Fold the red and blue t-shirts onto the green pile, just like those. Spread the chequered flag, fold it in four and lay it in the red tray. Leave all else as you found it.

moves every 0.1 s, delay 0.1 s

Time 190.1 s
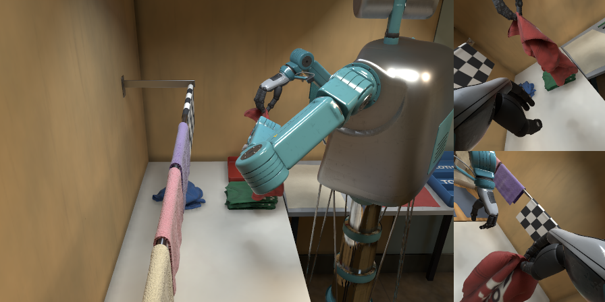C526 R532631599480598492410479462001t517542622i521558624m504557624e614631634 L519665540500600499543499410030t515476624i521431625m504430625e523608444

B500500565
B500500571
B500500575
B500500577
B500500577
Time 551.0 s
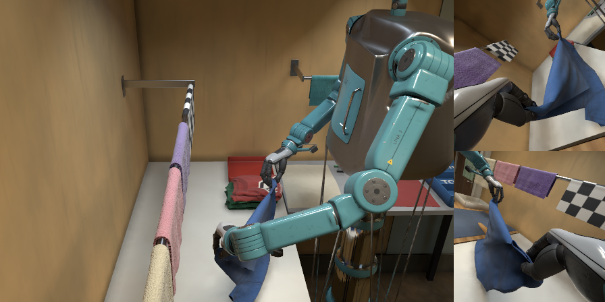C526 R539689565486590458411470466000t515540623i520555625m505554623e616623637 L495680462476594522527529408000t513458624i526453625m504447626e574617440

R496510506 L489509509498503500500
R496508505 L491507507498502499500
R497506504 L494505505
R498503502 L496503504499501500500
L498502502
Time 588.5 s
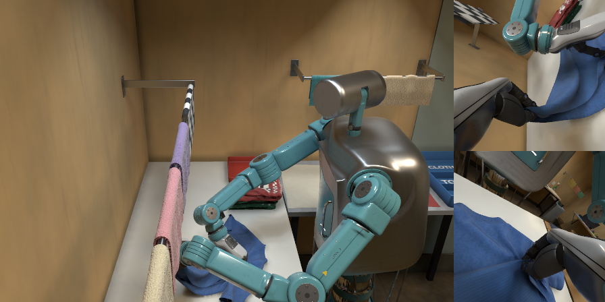C526 R507740511500600500583500445000t516542623i520556625m504554624e533675569 L462714488467593513525522406000t512457624i525454624m504447626e547693441

R501494499e495495505
R500491500e495495505
R500489501
R500488501
R500488501
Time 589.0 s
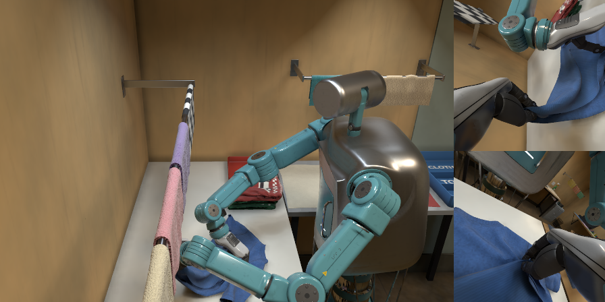C526 R507737511500600500583500445000t516542623i520556625m504554624e531674572 L462714488467593513525522406000t512457624i525454624m504447626e547693441

R499490501
R499492501
R500495500
hold
R500500500
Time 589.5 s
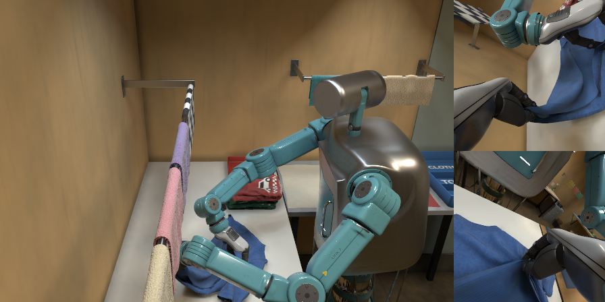C526 R507732511500600500583500444000t516542623i520556625m504554624e529672574 L462714488467593513525522406000t512457624i525454624m504447626e547693441

Rm501496498
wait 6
R501502499501500500500
R501505499
R502507498
R502507498
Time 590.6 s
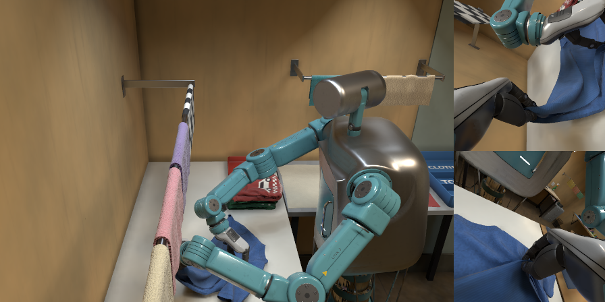C526 R508733511500600500583500445000t516542623i520556625m504554624e530672573 L462714488467593513525522406000t512457624i525454624m504447626e547693441

R502506499
R501505499
R501504499t501508497i500492497m500499499
Rt500498500i501500499m500504500
Rt499490502i501506500m500508501
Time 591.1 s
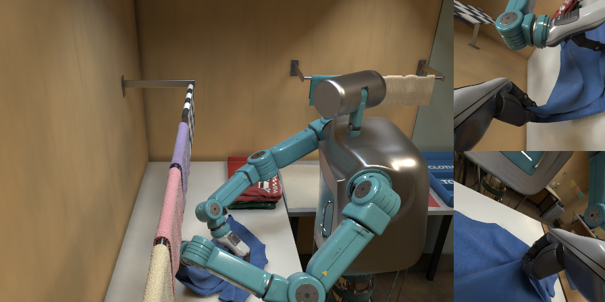C526 R508736510500600500583500445000t516542623i520556625m504554624e531674572 L462714488467593513525522406000t512457624i525454624m504447626e547693441

Rt499489502i500507501m500508501
Ri500506501m500505501
hold
Rt500499500
hold
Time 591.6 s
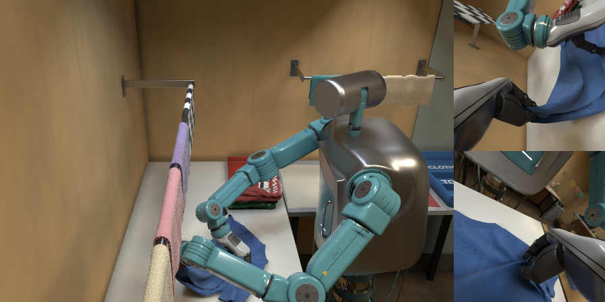C526 R508736510500600500583500445016t515531624i521562625m504563625e531674572 L462714488467593513525522406000t512457624i525454624m504447626e547693441

hold
Ri500499500
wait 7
R499498500
R499497500
R499497500
R499498501
R499498501
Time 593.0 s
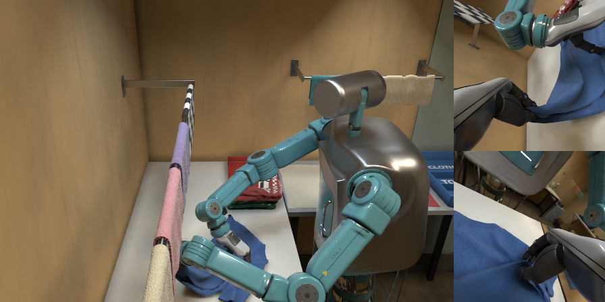C526 R508735510500600500583500445016t515531624i521562625m504563625e531673572 L462714488467593513525522406000t512457624i525454624m504446626e547693441

R500499500
hold
Rt500503500i500497500m500497500
Rt500503499i500498499m500499499
Rt501509497i500494498m500497498
Rt500501500i500499500m500499500
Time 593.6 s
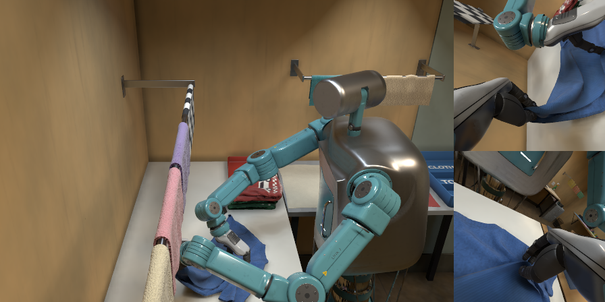C526 R508735510500600500583500444012t515533624i521560625m504561625e531673572 L462714488467593513525522406000t512457624i525454624m504446626e547693441

Rt501506499i500496499m500498500
Rt501511497i499493498m500496499
Rt502516494i499490496m500494498
Ri499492497
Rt501513495i500491497m500496499
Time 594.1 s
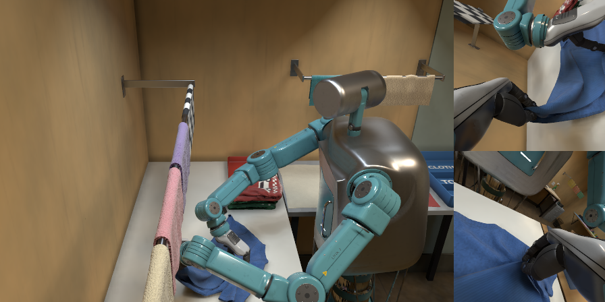C526 R508735510500600500583500445000t516541622i520555624m504556624e531673572 L462714488467593513525522406000t512457624i525454624m504446626e547693441

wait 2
Rt501514495i499490497m500496499
hold
Ri499490496
Rt502515494i499489496m500495498
Rt502516494
hold
Ri500489495
Ri500488495
R499498501
R499496501499501500500
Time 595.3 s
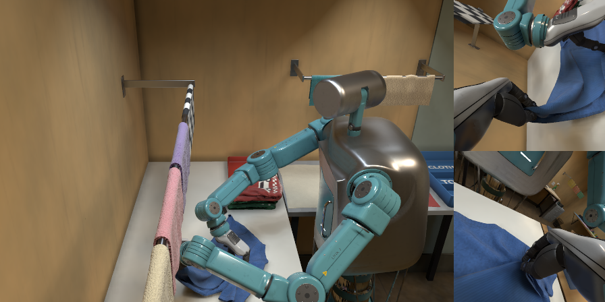C526 R508735510500600500583500445000t516541623i521554625m504554624e531673572 L462714488467593513525522406000t512457624i525454624m504446626e547693441

R499493501499502500500
R499492502500503500500
R498491502500503500500
R498491502500503500500e495493509
R498492502e495492508
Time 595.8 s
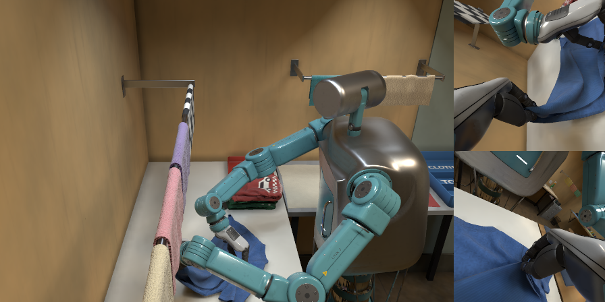C526 R507730511500600500580500441000t516541623i521554625m504554624e529672577 L462714488467593513525522406000t512457624i525454624m504446626e547693441

R499494502500502500500e496493506
Re498497504
hold
hold
hold
